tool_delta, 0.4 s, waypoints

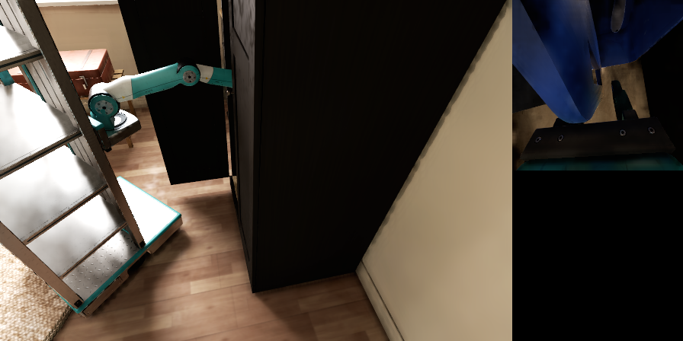R 146 728 1237, 77 62 16, -21 0 98, 44. Camera 1452, 1 69 72, 100 -2 0

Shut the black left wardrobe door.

R552497360509538482500
